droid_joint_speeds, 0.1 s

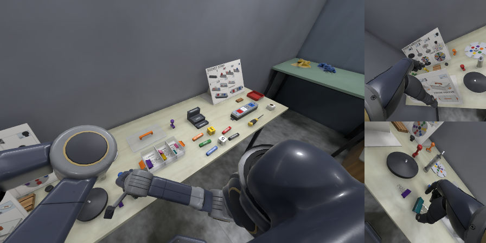R joints 17 14 -61 106 -3 -79 26, 413 17 52, 0 0 -100, 93 36 0, 43, tips 15 7 124, 15 86 125, 6 44 74, -10 40 66, -21 39 59. L joints -36 99 57 113 -79 -97 -55, 433 319 374, 0 0 -100, -94 -34 0, 96, tips 15 12 123, 21 -106 124, 4 -106 125, -13 -107 122, -28 -104 102. Torso joints 601. Base. Camera 102 -47 668, 60 -42 -68, -57 -82 0

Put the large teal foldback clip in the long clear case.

[0.02, -0.04, -0.01, -0.05, -0.03, 0.08, -0.02, 0.55, 0.000, 0.000, 0.000, 0.000, 0.000, 0.000, 0.000, 0.000, 0.000, 0.000, 0.000, 0.000, 0.000, 0.000, 0.000, 0.00, 0.00, 0.00, 0.00, 0.00, 0.00, 0.00, 0.00, 0.000, 0.000, 0.000, 0.000, 0.000, 0.000, 0.000, 0.000, 0.000, 0.000, 0.000, 0.000, 0.000, 0.000, 0.000, -0.001, 0.000, 0.000, 0.00]
